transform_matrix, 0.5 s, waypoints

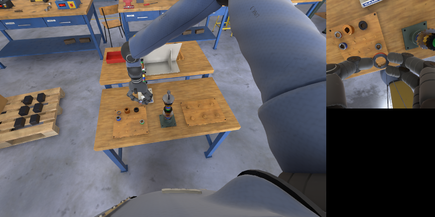R 740 19 232, 1 1 -100, -38 -92 -1, 25, tips 0 -26 159, 15 22 161, -15 21 161. Base. Head -11 52. Camera 132 -17 928, 60 -11 -79, -18 -98 0
matrix: 0.924 -0.382 0.009 0.740 -0.382 -0.924 0.009 0.019 0.005 -0.012 -1.000 0.232; gripper: 0.025; thumb: 0.000 -0.026 0.159; index: 0.015 0.022 0.161; middle: -0.015 0.021 0.161
base: 0.000 0.000 0.000
head: -0.185 0.913

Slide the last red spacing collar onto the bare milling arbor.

matrix: 0.996 0.086 0.002 0.705 0.086 -0.996 0.000 -0.120 0.002 0.000 -1.000 0.349; gripper: 0.010; thumb: 0.000 -0.022 0.158; index: 0.015 0.019 0.159; middle: -0.015 0.018 0.160
